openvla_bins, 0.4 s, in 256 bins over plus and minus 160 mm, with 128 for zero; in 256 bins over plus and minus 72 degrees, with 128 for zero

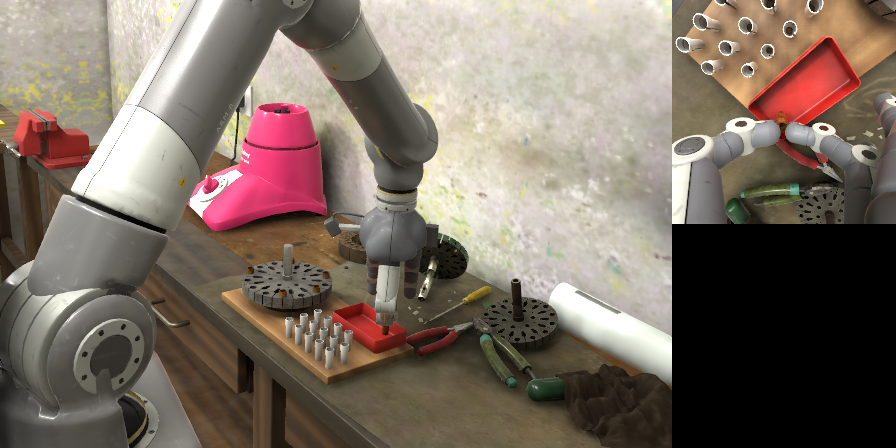R 78 138 1201, -5 93 35, 14 -34 93, 4, tips 0 -16 158, 30 100 173, 0 11 161, -30 100 174. Camera 611, 5 -93 -35

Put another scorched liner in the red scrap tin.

118 96 124 129 123 126 35 128 122 128 128 140 121 128 136 128 128 139 121
